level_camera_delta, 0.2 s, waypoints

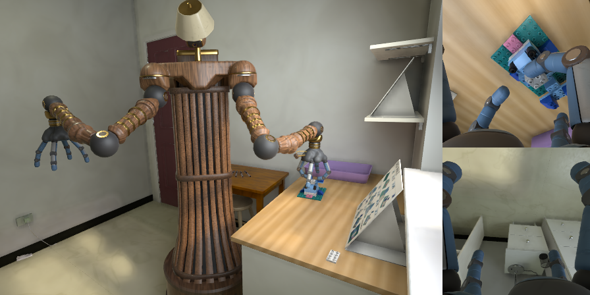R -801 279 1189, 0 100 0, 26 0 -97, 195, tips 0 -110 179, 109 0 179, 0 109 179, -109 0 179. L 496 462 1313, 0 100 0, -86 0 52, 39, tips 0 29 162, 135 0 166, 0 -30 162, -135 0 167. Base. Camera 566, -1 20 98, 100 4 0

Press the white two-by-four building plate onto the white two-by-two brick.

R500501500500500500500 L488493444500500500501t500501500i510500492m500500500r492500494 B500500500
